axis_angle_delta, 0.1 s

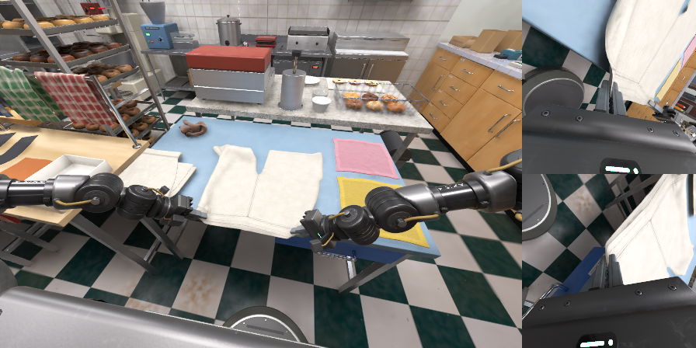R 408 -61 868, 18 62 -77, 39 67 63, 3. L 417 267 869, 32 -58 -75, 27 -70 66, 3. Base. Head 9 46. Camera 130 12 1419, 69 11 -72, 15 -99 0

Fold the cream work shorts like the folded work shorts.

right position: -0.3 -0.1 -0.3; rotation: -0.94 -0.33 -0.05 0.1; gripper: 0.0
left position: -0.4 0.1 -0.4; rotation: 0.89 0.34 -0.30 0.2; gripper: 0.0
base: 0.0 0.0 0.0
